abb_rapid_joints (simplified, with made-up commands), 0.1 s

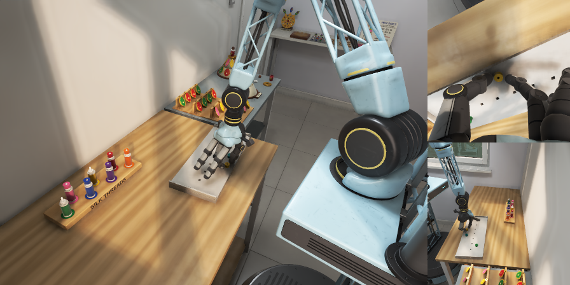R joints 23 36 12 136 -34 11 -55, 490 -87 42, 0 2 -100, 26 97 2, 26, tips 0 -25 176, 30 125 157, 0 24 178, -30 123 159. Torso joints 544. Camera 94 637 713, 44 -69 -58, -81 -58 6
MoveAbsJ [23.0,35.9,12.2,135.6,-33.7,11.1,-55.1], v10, fine, tool0;
g_MoveTo 25.5;
Set_thumb [0.0,-25.1,175.7];
Set_index [30.3,124.7,157.0];
Set_middle [0.0,23.8,178.5];
Set_ring [-30.3,122.7,158.8];
Set_torso [544.4];

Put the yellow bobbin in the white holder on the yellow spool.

MoveAbsJ [22.9,36.0,12.1,135.6,-33.7,11.0,-55.0], v10, fine, tool0;
g_MoveTo 25.1;
Set_thumb [0.0,-24.1,175.6];
Set_index [30.3,124.6,157.3];
Set_middle [0.0,21.8,177.9];
Set_ring [-30.3,125.2,156.7];
